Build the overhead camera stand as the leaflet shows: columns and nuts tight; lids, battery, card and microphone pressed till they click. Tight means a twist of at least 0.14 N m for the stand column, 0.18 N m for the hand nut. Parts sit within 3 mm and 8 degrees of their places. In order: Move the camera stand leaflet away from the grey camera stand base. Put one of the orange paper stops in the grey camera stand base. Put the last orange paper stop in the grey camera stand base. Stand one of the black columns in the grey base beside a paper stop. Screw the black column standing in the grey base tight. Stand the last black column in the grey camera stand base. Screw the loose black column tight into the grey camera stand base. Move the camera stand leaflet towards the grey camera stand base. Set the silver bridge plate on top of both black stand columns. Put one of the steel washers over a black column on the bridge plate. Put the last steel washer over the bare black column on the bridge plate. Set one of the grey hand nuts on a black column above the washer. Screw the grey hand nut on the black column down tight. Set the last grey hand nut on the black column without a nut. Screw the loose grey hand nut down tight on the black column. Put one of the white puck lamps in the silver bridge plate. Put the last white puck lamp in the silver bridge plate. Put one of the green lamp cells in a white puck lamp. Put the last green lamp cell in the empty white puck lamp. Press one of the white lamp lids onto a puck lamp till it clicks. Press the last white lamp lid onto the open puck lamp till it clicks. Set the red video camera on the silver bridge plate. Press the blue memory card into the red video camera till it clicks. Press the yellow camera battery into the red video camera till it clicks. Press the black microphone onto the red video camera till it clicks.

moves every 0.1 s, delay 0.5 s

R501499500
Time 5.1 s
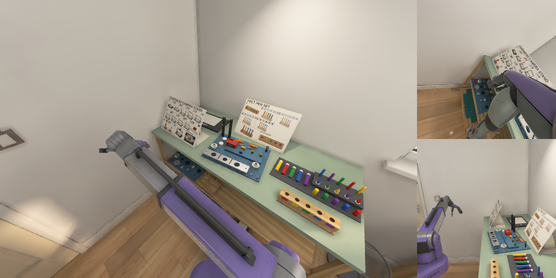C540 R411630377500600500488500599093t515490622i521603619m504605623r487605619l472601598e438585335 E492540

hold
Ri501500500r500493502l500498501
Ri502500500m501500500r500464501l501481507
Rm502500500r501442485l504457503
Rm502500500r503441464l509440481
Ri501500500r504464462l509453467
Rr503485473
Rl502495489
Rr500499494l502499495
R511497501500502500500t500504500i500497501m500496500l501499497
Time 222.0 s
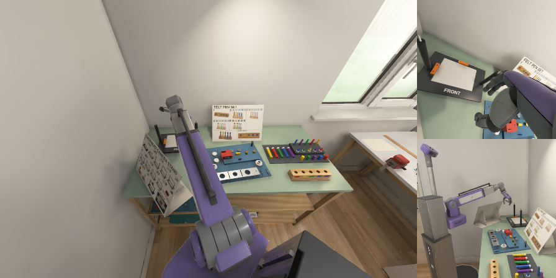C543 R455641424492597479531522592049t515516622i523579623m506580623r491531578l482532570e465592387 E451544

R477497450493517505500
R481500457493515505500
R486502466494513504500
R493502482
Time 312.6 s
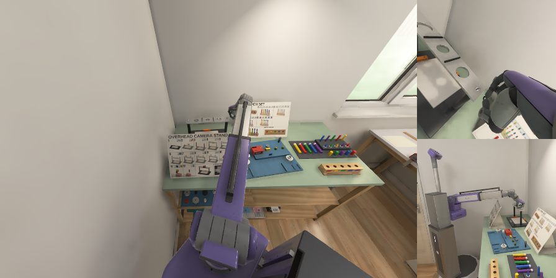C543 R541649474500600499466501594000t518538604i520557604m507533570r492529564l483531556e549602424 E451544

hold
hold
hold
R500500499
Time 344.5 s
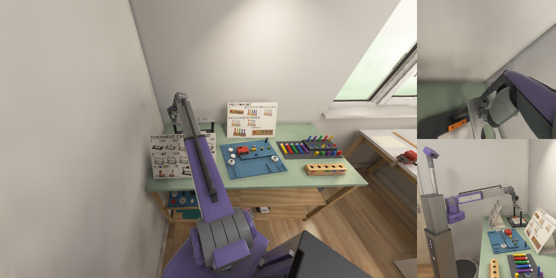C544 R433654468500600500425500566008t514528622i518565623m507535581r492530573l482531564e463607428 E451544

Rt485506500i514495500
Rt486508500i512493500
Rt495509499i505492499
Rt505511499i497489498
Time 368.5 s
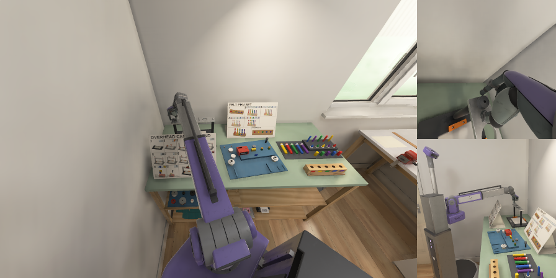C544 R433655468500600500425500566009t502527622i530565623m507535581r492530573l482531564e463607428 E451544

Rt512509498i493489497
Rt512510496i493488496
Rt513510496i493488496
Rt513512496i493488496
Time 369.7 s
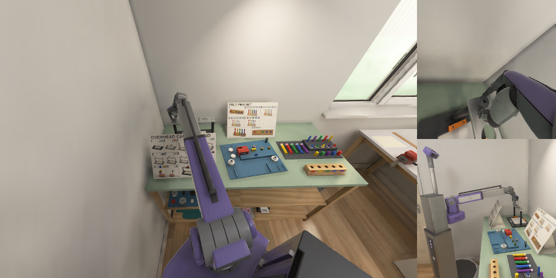C544 R433655468500600500425500566008t514527622i518565623m507535581r492530573l482531564e463607428 E451544

Rt485505500i514496499
Rt486508500i513493499
Rt493509499i506492499
Rt503511499i498489498
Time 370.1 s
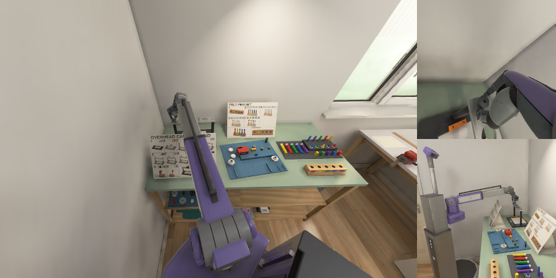C544 R433655468500600500425500566014t516523622i516568623m507535581r492530573l482531564e463607428 E451544

Rt510514498i493486497
Rt510513498i492486496
Rt512509499i493489497
Ri493489497
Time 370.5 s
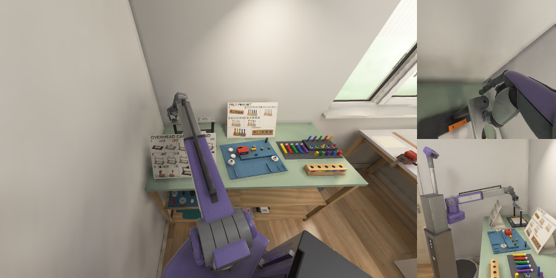C544 R433655468500600500425500566006t500528622i532564622m507535581r492530573l482531564e463607428 E451544

Rt513509497i493489496
Rt513510496i492489496
R501500499t514511496
Rt513512495i493487496
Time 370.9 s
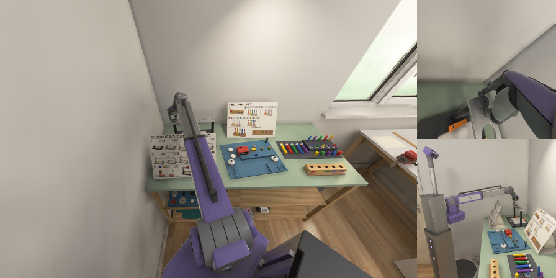C544 R433655468500600500425500566000t501534622i530558622m507535581r492530573l482531564e463607428 E451544

Rt512514495i495486496
Ri496485496
Rt508515495
Rt502497500i499502500
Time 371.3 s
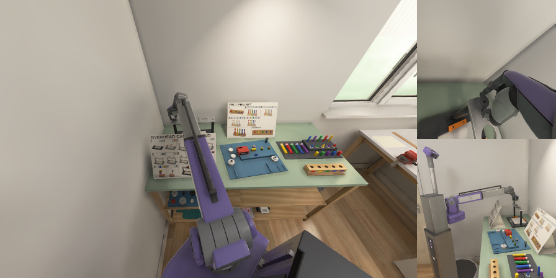C544 R433655468500600500425500566004t506530622i524562623m507535581r492530573l482531564e463607428 E451544

Rt500495499i500505500
Rt498495500i502504500
Rt493498500i507501500
Rt487503500i512497500
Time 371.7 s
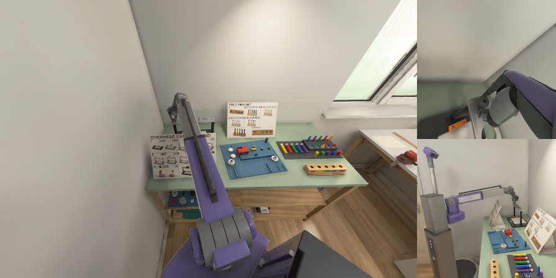C544 R433655468500600500425500566008t515528622i516565623m507535581r492530573l482531564e463607428 E451544

Rt485507500i514494500
Rt490508499i510492499
Rt499510499i502491498
Rt507513498i494487497
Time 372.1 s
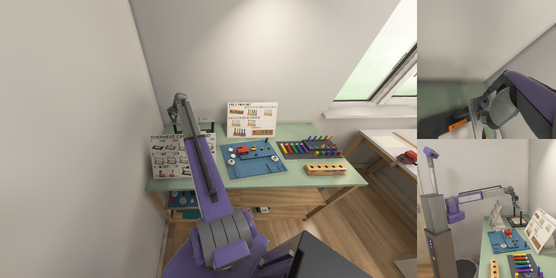C544 R433655468500600500425500566014t515523622i517569623m507535581r492530573l482531564e463607428 E451544

Rt511514498i492486496
Rt512509499i493489497
Ri493489497
Rt512509498
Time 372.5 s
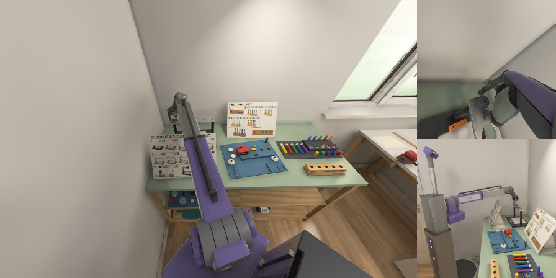C544 R433655468500600500425500566004t499530621i532562622m507535581r492530573l482531564e463607428 E451544

Rt512509496i492488496
Rt513510496
Rt514512495i493488495
Rt513513495i494487496
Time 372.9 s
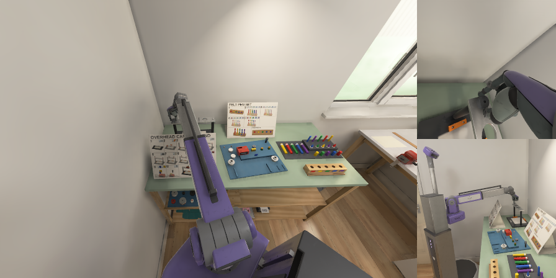C544 R433655468500600500425500566000t502533622i530559622m507535581r492530573l482531564e463607428 E451544

Ri495486496
Rt509515495
Rt502499500i497501500
Rt501496500i499504500
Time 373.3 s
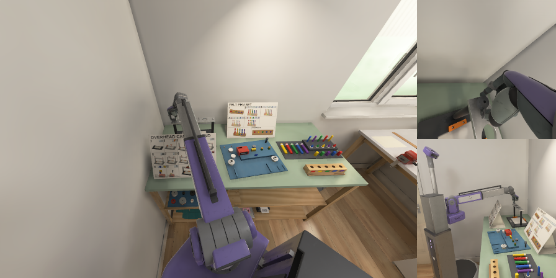C543 R438653465500600500424500565005t507529622i524563623m507535581r492530573l482531564e469605426 E451544

Rt500495500i500504500
Rt496497500i505502500
Rt489501500i511499500
Rt485506499i514495499
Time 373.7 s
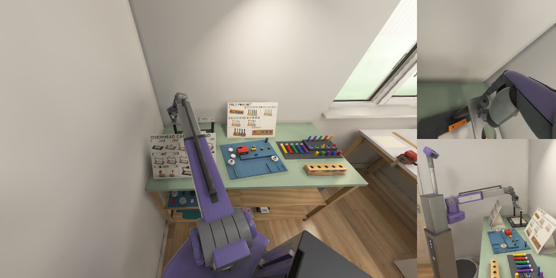C544 R433655468500600500425500566008t516527622i516565623m507535581r492530573l482531564e463607428 E451544

Rt487508499i512493499
Rt495509500i505492499
Rt504511499i496489498
Rt510514498i492485496
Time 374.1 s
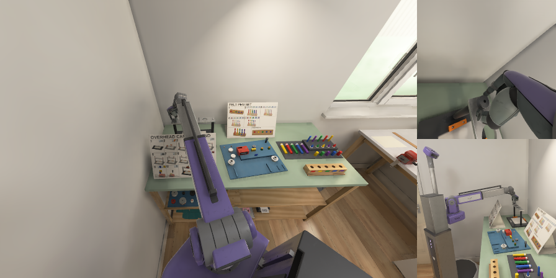C544 R433655468500600500425500566014t513523622i519569623m507535581r492530573l482531564e463607428 E451544

Rt512509499
Ri493489497
Rt512509498
Rt512509497i492489497
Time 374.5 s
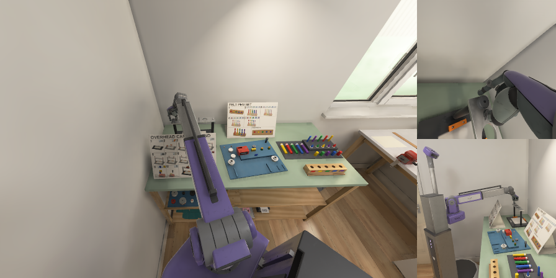C544 R433655468500600500425500566001t500532621i532560622m507535581r492530573l482531564e463607428 E451544

Rt513510496i493488496
Rt514511496i493488496
Rt513513495i494487496
Rt512514495i495486496
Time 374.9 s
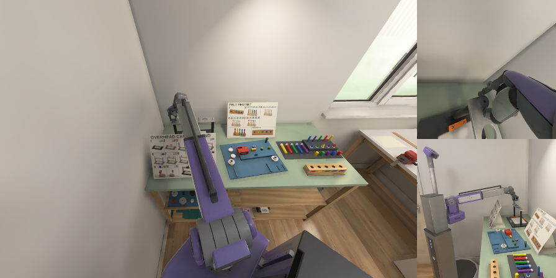C544 R433655468500600500425500566000t503533622i529560622m507535581r492530573l482531564e463607428 E451544

Rt510515494i496485496
Rt504499499i496500499
R500499499t501497500i498503500
Rt500496500i500504500
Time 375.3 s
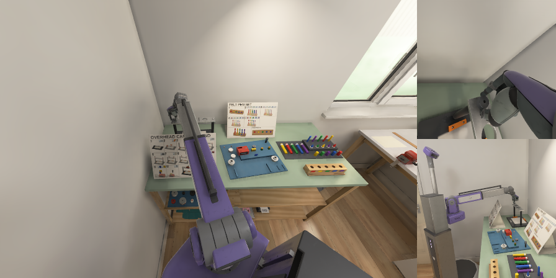C544 R433655468500600500425500566006t509529622i523564623m507535581r492530573l482531564e463607428 E451544

Rt498497500i503503500
Rt492499500i508501500
Rt486504500i513496500
Rt485507500i514493500
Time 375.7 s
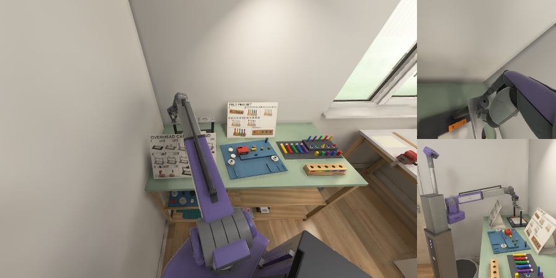C544 R433655468500600500425500566010t516526622i515566623m507535581r492530573l482531564e463607428 E451544

Rt491508499i508492499
Rt501510499i500490498
Rt509513498i493487497
Rt511514497i492486496
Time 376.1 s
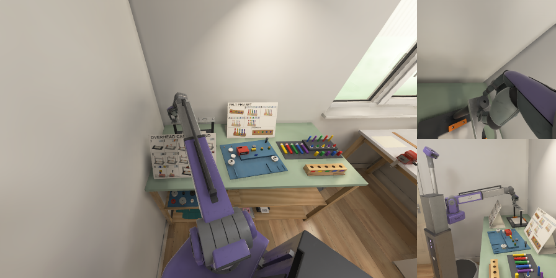C544 R433655468500600500425500566014t510523622i521569623m507535581r492530573l482531564e463607428 E451544

Rt512509499i493489497
Rt512509498
Rt513509498i493489497
Rt513510496i493488496
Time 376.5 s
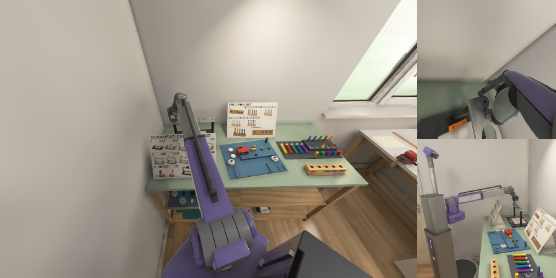C544 R433655468500600500425500566000t500533621i531559622m507535581r492530573l482531564e463607428 E451544

Rt513511496i492488496
Rt514512495
Ri494486496
Rt511515495i496485496
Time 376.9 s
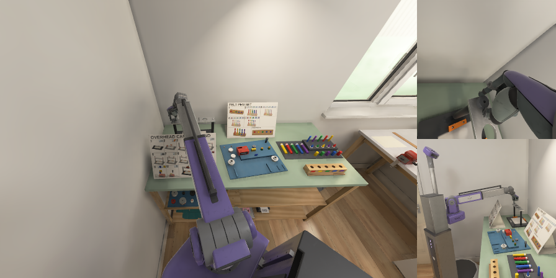C544 R433655468500600500425500566000t503533622i529560622m507535581r492530573l482531564e463607428 E451544

Rt509516495
Rt503498500i498502500
Rt501496499i498505500
Rt500496499i500505500
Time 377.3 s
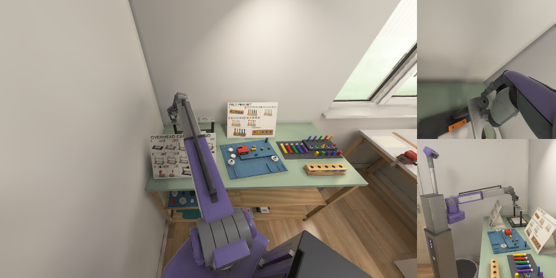C544 R433655468500600500425500566006t510528622i521564623m507535581r492530573l482531564e463607428 E451544

Rt494498500i505502500
Rt488502500i512498500
Rt485506500i515494499
Rt489508500i511493499
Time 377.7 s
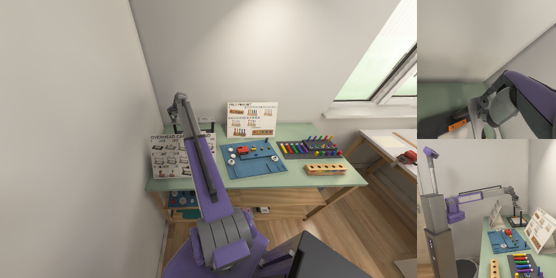C544 R433655468500600500425500566010t515526622i516566623m507535581r492530573l482531564e463607428 E451544

Rt497509500i503491499
Rt506512499i495488498
Rt511514497i492486496
Rt512509499i493489497
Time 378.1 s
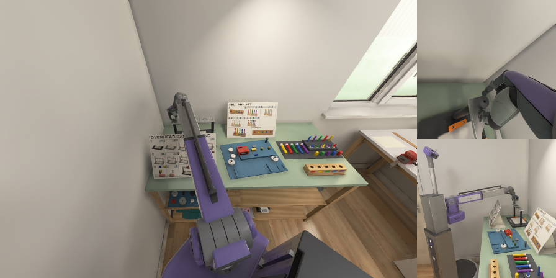C544 R433655468500600500425500566012t507524622i525567623m507535581r492530573l482531564e463607428 E451544

Rt511509498
Rt512509498i493489497
Rt513510496i493489496
Ri493489496
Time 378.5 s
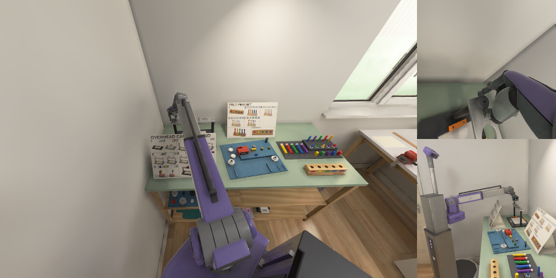C544 R433655468500600500425500566000t501533622i530559622m507535581r492530573l482531564e463607428 E451544

Rt513512495i493488496
Rt513513495i494487496
Ri495486496
Rt510515495i497485496
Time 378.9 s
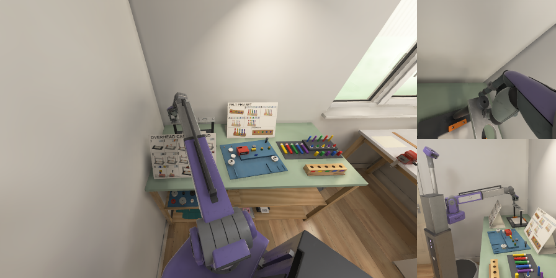C544 R433655468500600500425500566001t503531622i527560622m507535581r492530573l482531564e463607428 E451544

Rt504499500i497501500
Rt502497500i499504500
Rt501496499i500504500
Rt497497499i503503499
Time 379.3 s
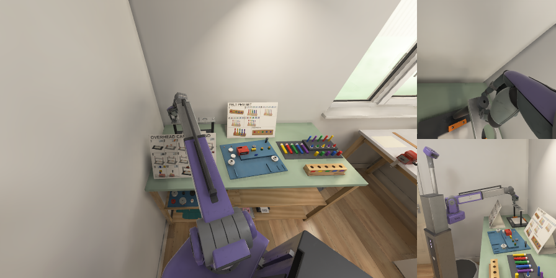C544 R433655468500600500425500566007t511528622i520564623m507535581r492530573l482531564e463607428 E451544

Rt490500500i509500500
Rt485504500i514496500
Rt486508500i513493500
Rt493509499i506492499
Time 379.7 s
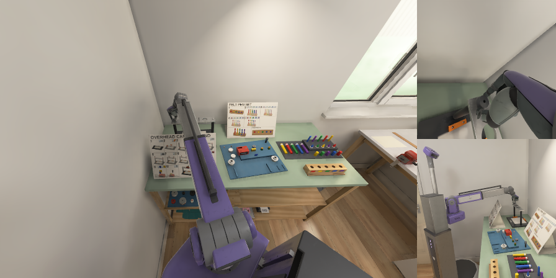C544 R433655468500600500425500566011t516525622i516567623m507535581r492530573l482531564e463607428 E451544

Rt503511499i498489498
Rt510514498i493486496
Rt510513498i492486496
Rt512509499i493489497
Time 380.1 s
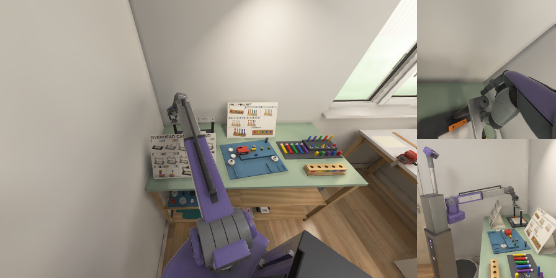C544 R433655468500600500425500566011t503526622i528567623m507535581r492530573l482531564e463607428 E451544

Rt512508498i493489497
Rt513509497
Rt513510496i493488496
Rt513511496i492488496
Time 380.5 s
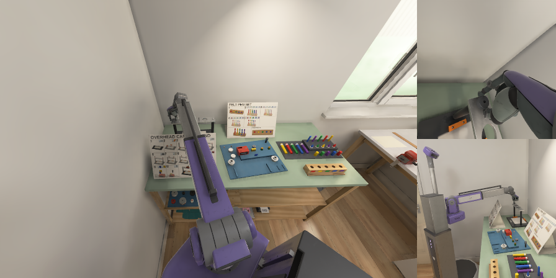C544 R433655468500600500425500566000t501534621i530559622m507535581r492530573l482531564e463607428 E451544

Rt513512496
Rt512514495i494486496
R501500499t511515495
Ri498485496
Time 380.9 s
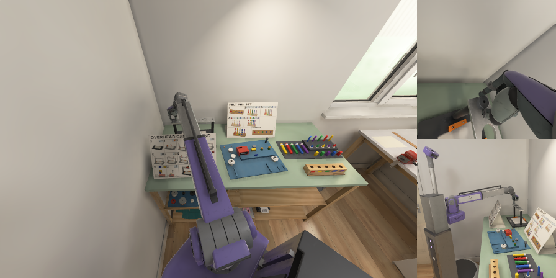C544 R433655468500600500425500566002t504531622i528561622m507535581r492530573l482531564e463607428 E451544

Rt502498500i498502500
Rt501495499i499505500
Rt499495499i502504500
R500499499t493498500i507502500
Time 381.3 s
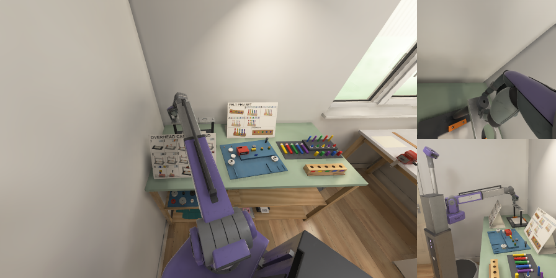C544 R433655468500600500425500566007t512528622i518565623m507535581r492530573l482531564e463607428 E451544

Rt487503500i513497500
Rt485507500i514493500
Rt490508500i510492500
Rt499510500i501491499
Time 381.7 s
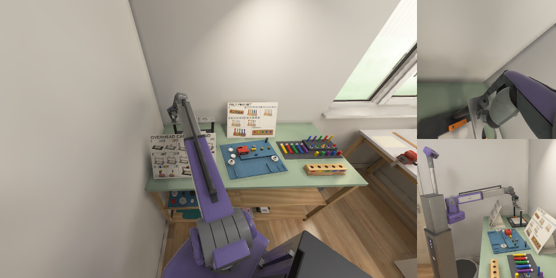C544 R433655468500600500425500566012t516525622i515568623m507535581r492530573l482531564e463607428 E451544

Rt507513498i494487497
Rt511514497i492485496
Rt512509499i493489497
Rt512508498
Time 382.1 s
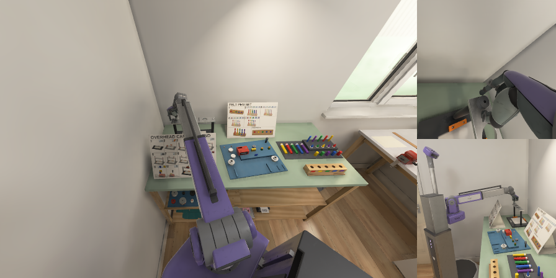C544 R433655468500600500425500566008t501527622i530564623m507535581r492530573l482531564e463607428 E451544

Rt513509498i493490497
Rt513510496i493490496
Rt514511496i493489496
Rt513512495i493488496
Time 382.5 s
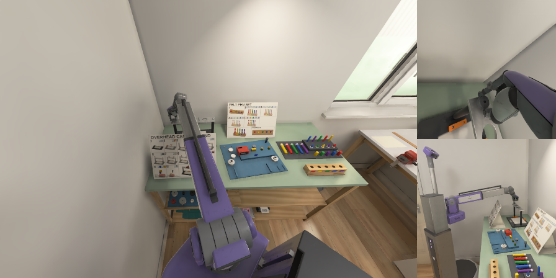C544 R433655468500600500425500566000t501534622i530558622m507535581r492530573l482531564e463607428 E451544

Rt512514495
Rt511515495i496486496
hold
Rt503499499i497501500
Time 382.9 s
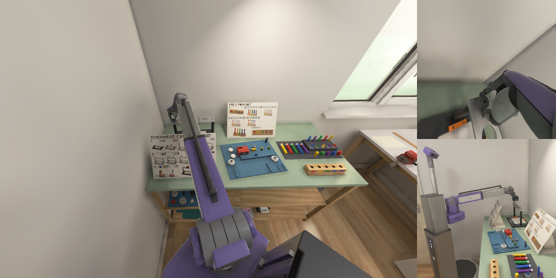C544 R433655468500600500425500566004t506530622i525562623m507535581r492530573l482531564e463607428 E451544

Rt502496499i499504500
Rt501496500i500504500
Rt496497500i505503500
Rt489501500i511499500
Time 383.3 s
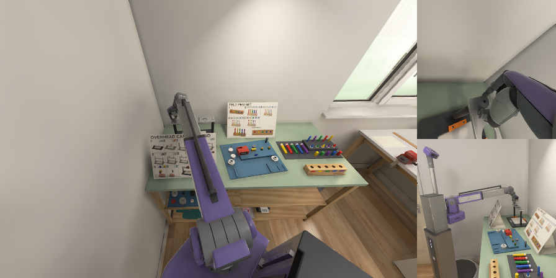C544 R433655468500600500425500566008t514527622i517565623m507535581r492530573l482531564e463607428 E451544

Rt484505500i514495499
Rt487508500i512493499
Rt495509500i505492499
Rt505512499i497489498
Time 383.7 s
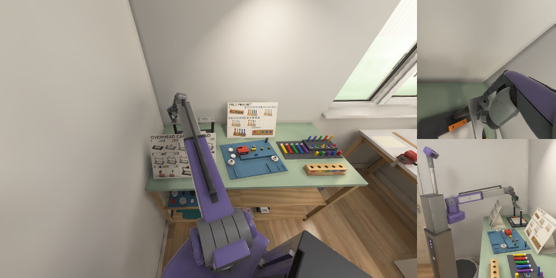C544 R433655468500600500425500566013t516524622i516569623m507535581r492530573l482531564e463607428 E451544

Rt510514497i491485496
Rt512509499
Ri493489497
Rt513509498
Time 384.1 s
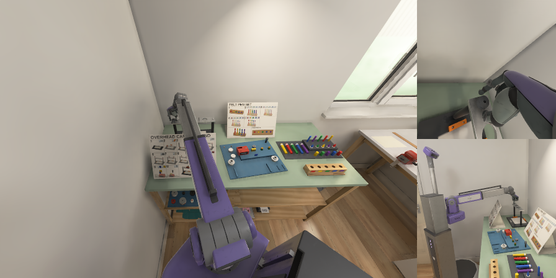C544 R433655468500600500425500566006t499529622i532563623m507535581r492530573l482531564e463607428 E451544

Rt513510497i494489497
Rt514510496i493489496
Rt514511496i493489496
Rt514512495i493487496
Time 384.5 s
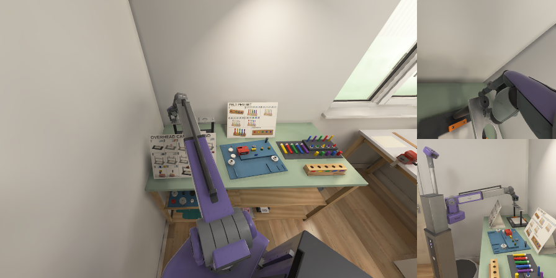C544 R433655468500600500425500566000t502533622i529559622m507535581r492530573l482531564e463607428 E451544

Rt513514495i495486496
Rt512515495i496485496
Rt507515495i499485496
Rt505508497i499491498
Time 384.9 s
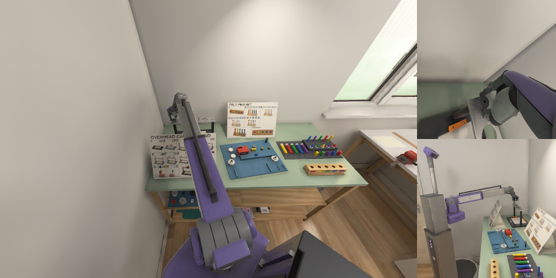C543 R438653465500600500424500565004t505530622i525562623m507535581r492530573l482531564e469605426 E451544

Rt504499499i499501500
Rt504495500i499505500
Rt504496500
hold
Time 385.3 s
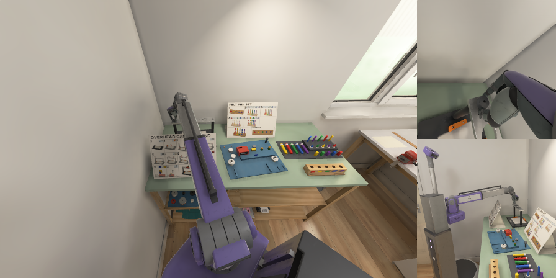C544 R433655468500600500424500566007t512528622i516565623m507535581r492530573l482531564e463607428 E451544

hold
hold
hold
Rt499501500i500502500m500501503r499501503l500500503
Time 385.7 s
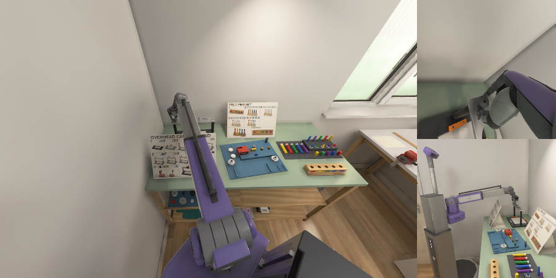C544 R433655468500600500425500566012t515524622i515568623m507535581r492530573l482531564e463607428 E451544

Rr499501505l500501506
Rt499499500i500504500
R501491499t500497500i500504500m499500502
R501481498
R501482498m500500502
R501490499m500500502l500500501
hold
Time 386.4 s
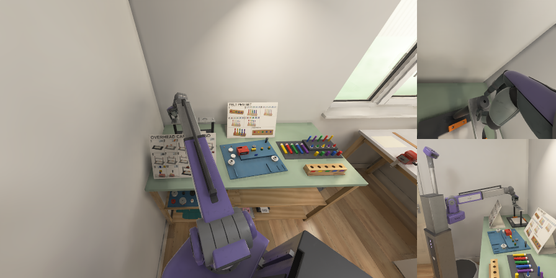C544 R433655468500600500425500566015t515523622i515571623m507536583r491531577l482532568e463607428 E451544

hold
hold
Ri500501500
Rt500495501i501506500m500503504
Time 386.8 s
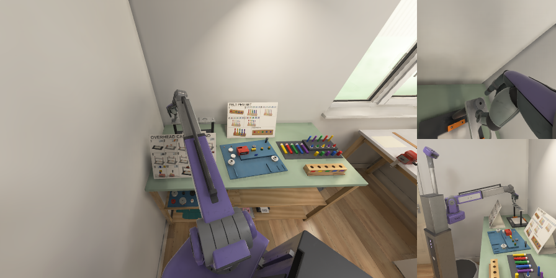C544 R433650467500600500425500566020t515521621i515574623m506536585r491531579l482532570e463603428 E451544

Rt500486502i501516499m499516522
Rt500476501i503522498m499544535
Rt500476500i506521497m500560529
Rt500483498i506514497m501550513
Ri505507498m501527501
Rt500497499m501510499
hold
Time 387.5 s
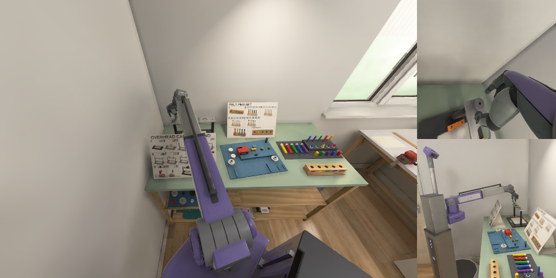C544 R433650467500600500425500566031t515515623i516581623m506541595r491531579l482532570e464602428 E451544

R500500499t500503500i500498501m500498500
R500502499t500506500i500496501m500496500
R500505499t500506500i500496501m500496500
R501506499t500506500m500496500
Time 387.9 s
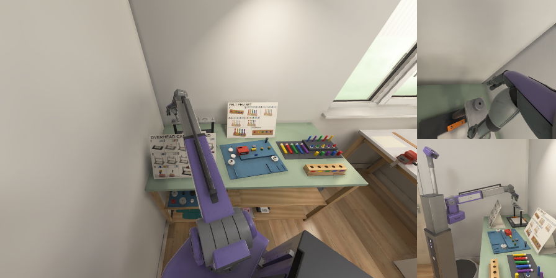C544 R433650467500600500425500566093t515491622i523603619m506602623r491531579l482532570e464602428 E451544

R501507499t500505500m500496500
R501506500t500505500i500499501m500496500
R500506500t500505500i500496502m500496500
R501505499t500505500i500500501m500496500
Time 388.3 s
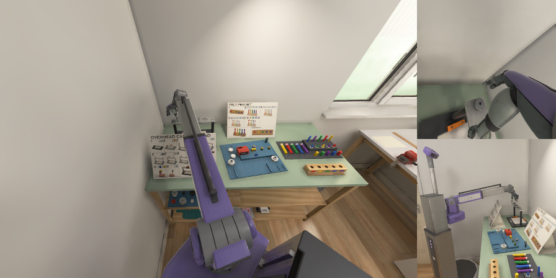C544 R433650467500600500425500566093t515493622i524602620m506602623r491531579l482532570e463603428 E451544

R501504499i500498501m500495500
Rt500503500i500496501m500496500
Rt500503500m500495500
Ri500495501m500495500
